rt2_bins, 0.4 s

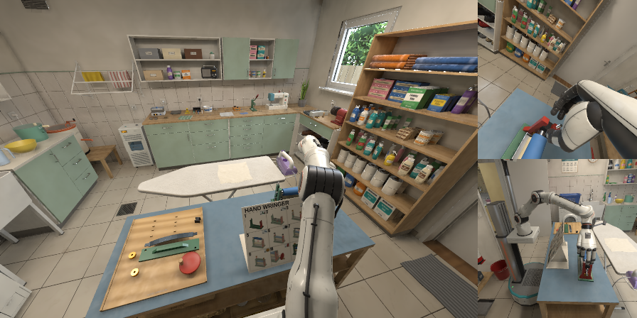R 666 -492 195, 1 0 -100, -7 -100 0, 33, tips 22 38 177, 34 92 178, 9 92 178, -14 60 81, -32 59 74. Base. Camera 30 135 816, 83 -18 -53, -21 -98 0

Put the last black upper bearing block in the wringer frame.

0 127 187 160 129 129 169 197 128 129 128 128 129 128 128 128 128 128 126 135 129 126 132 128 128 128
